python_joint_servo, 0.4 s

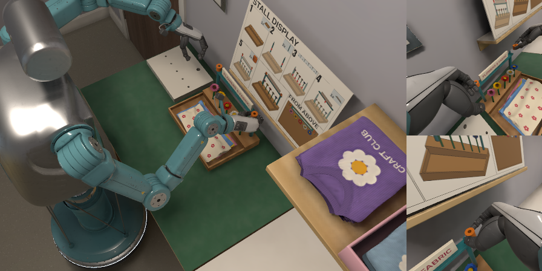R joints 30 16 -10 104 -4 -66 91, 642 -267 224, 69 42 -59, 52 -85 0, 9, tips 15 30 124, 15 62 125, 7 45 63. L joints 89 31 -82 87 75 -53 44, 587 48 258, -12 -32 -94, -94 35 0, 30, tips 15 -24 124, 21 -69 125, 4 -69 125. Torso joints 314. Base. Camera 61 -820 1399, 28 42 -86, 85 -53 2
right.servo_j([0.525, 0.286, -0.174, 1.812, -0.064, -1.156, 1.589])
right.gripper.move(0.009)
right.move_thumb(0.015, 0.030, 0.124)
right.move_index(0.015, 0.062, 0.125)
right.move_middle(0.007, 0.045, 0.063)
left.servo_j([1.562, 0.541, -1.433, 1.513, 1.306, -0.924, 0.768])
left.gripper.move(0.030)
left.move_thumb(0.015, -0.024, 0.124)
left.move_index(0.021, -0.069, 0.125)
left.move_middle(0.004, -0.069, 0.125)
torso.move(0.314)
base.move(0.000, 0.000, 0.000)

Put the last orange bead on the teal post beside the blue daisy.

right.servo_j([0.578, 0.249, -0.196, 1.729, -0.096, -1.129, 1.595])
right.gripper.move(0.000)
right.move_thumb(0.016, 0.038, 0.122)
right.move_index(0.016, 0.054, 0.122)
left.move_thumb(0.015, -0.025, 0.124)
left.move_index(0.021, -0.068, 0.125)
left.move_middle(0.004, -0.070, 0.125)
